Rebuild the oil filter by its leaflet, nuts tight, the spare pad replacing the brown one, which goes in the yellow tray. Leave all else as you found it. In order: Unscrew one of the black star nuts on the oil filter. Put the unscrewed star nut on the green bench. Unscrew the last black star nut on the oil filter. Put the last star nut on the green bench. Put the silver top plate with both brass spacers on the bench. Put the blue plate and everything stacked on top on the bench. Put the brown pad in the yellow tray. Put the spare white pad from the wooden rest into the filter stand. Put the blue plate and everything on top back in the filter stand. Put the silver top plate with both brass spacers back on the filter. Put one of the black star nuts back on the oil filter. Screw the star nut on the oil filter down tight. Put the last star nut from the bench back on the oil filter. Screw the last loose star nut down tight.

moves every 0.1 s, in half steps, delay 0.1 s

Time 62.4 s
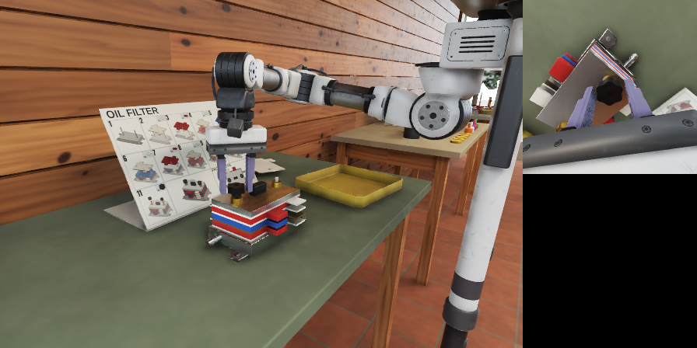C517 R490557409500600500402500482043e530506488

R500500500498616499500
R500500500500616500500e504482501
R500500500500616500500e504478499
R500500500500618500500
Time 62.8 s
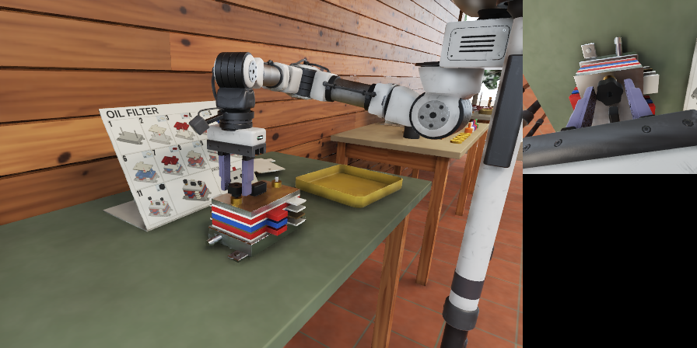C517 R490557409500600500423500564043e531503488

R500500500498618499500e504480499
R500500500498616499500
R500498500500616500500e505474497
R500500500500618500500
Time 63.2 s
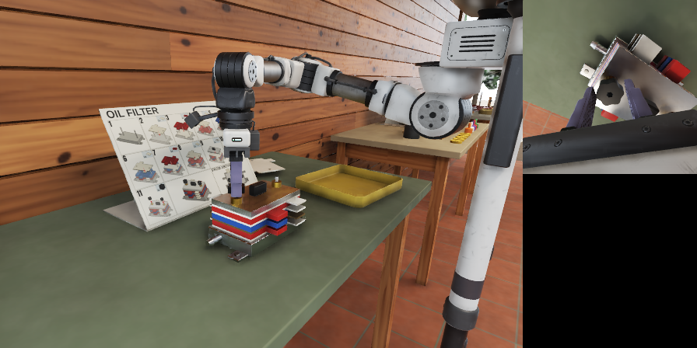C517 R490557409500600500500500600043e532498488

R500500500498618499500e507470496
R500500500498616499500
R500498500500616500500e508468494
R500500500500618500500
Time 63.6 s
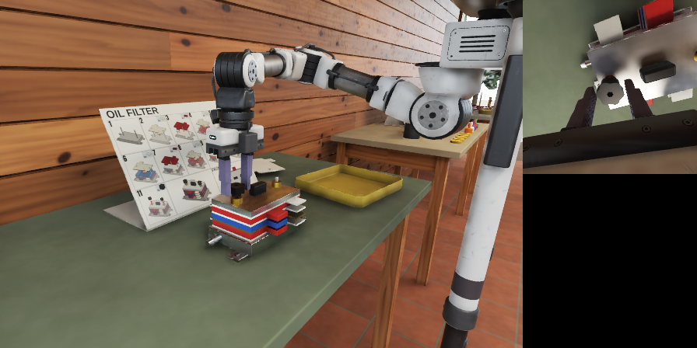C517 R490557409500600500577500564043e533492487

R500500500500610500482e508470494
R500500500500568500500
R500498500500524500500
R500500500
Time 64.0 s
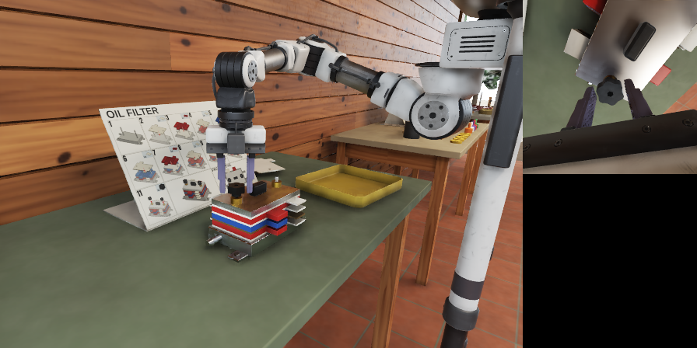C517 R490557409500600500600500506042e534486486

hold
hold
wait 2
R498500499500450500500
R500500500500402500500e493528509
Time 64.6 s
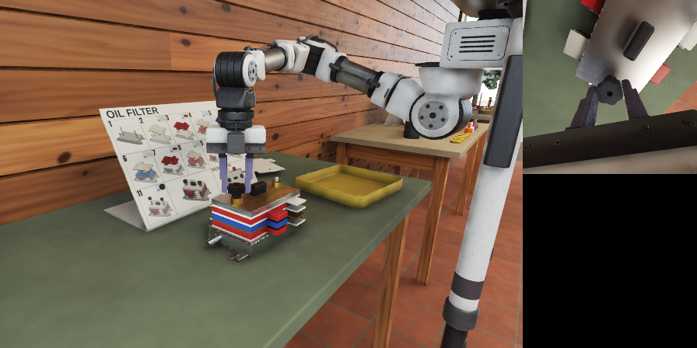C517 R490557409500600500600500510036e534486486

R500500500500384500500e495530511
R500500500500384500500e494526507
R500500500500384500500
R500498500500382500500e495528505
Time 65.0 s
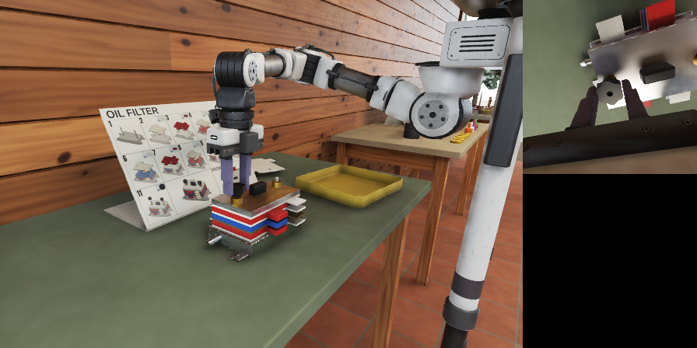C517 R490557409500600500558500581036e533492487

R500498500500382500500
R500498500500382500500e495524503
R500498500500382500500
R500498500500384500500e496518501
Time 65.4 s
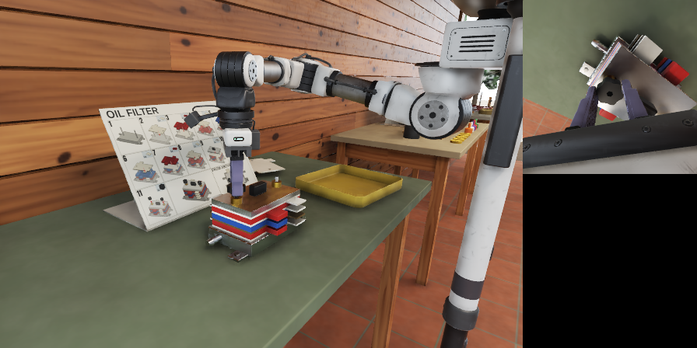C517 R490556409500600500474500597036e532499488

R500498500500384500500
R500498500502382501500e494520498
R500498500500382500500e496516499
R500498500500382500500
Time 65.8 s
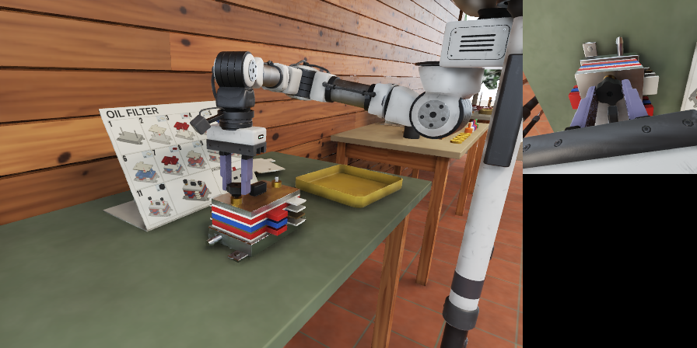C517 R490556409501600500409501542036e530504488

R500498500501382502500e498512499
R500498500500384500500
R500496500500384500500e498512499
R500496500499382502500
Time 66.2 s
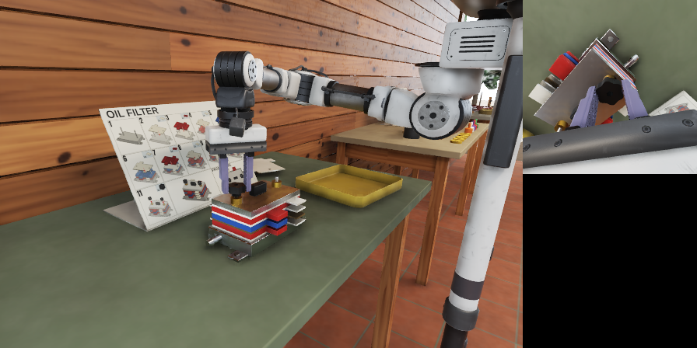C517 R490556409501600500409501458036e530507488

R500496500499382502500e498514499
R500496500500382500500
R500496500500382500500e498510499
R500496500499384502500
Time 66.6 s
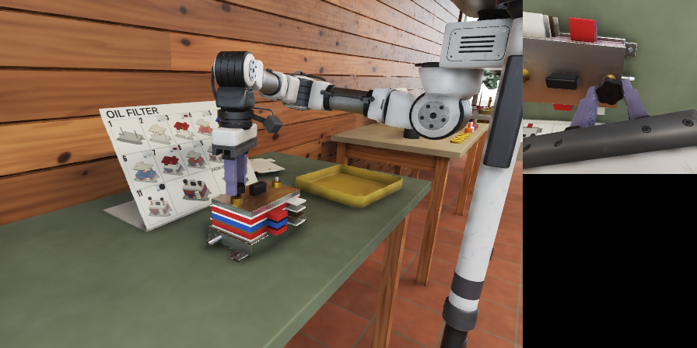C517 R490556409500600500475500403036e529511488

R500496500499384502500e500506500
R500498500500390500500
R500500500500432500500
R500500500500476500500
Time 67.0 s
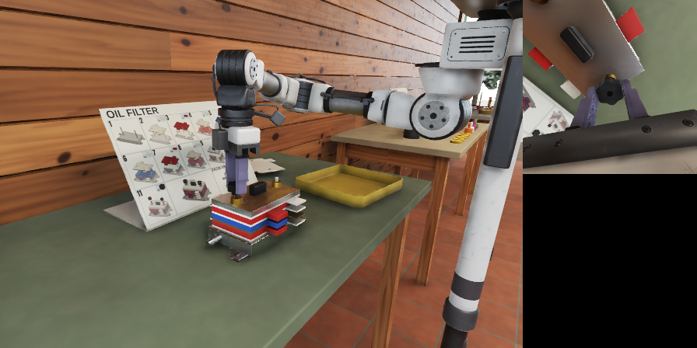C517 R490556409500600500553500415036e529513488

hold
hold
R501472498500514500500e502466499
R506444493500532500500e505428495
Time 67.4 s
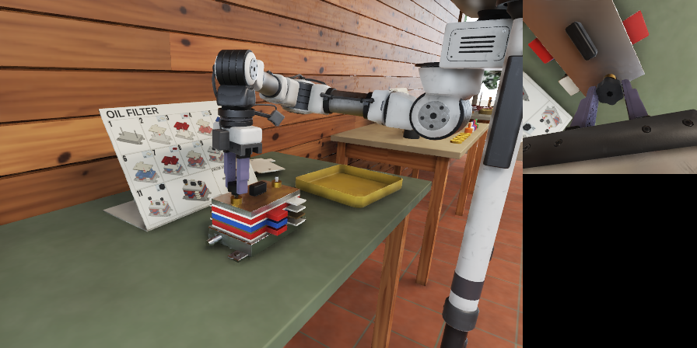C517 R490555409500600500556500417036e529513488

R516440482500554500500e503428488
R526456466500572500500e497446481
R539490451501582498500e489470474
R548520439499588498500e484480468
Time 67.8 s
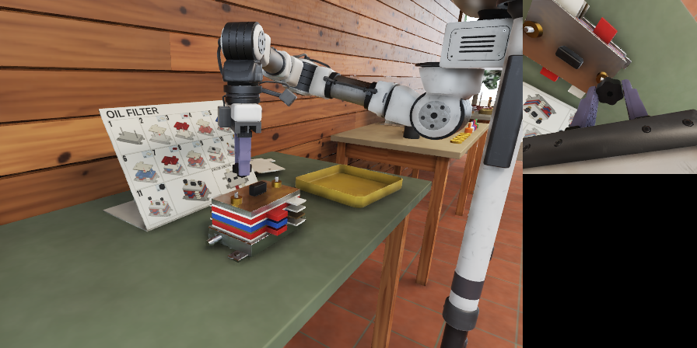C517 R494544403499600500515500401036e529500486

R551552436498586499500e481494465
R551572438500580500500e477506464
R545586444500574500500e471534463
R536592452498572499500e472546465
